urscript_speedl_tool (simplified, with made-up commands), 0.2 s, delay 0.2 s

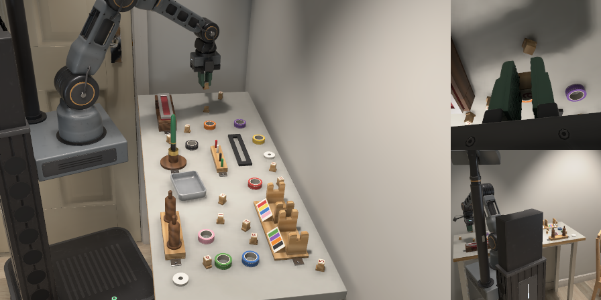R -37 769 1727, 0 100 0, 94 -1 35, 14. Base. Camera 1729, 2 52 85, 100 -5 0

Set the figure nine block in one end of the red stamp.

speedl(in_tool([0.083, -0.236, 0.008, -0.05, 0.00, 0.28]), a=5)
rq_move(255)
set_base([0.000, 0.000, 0.00])
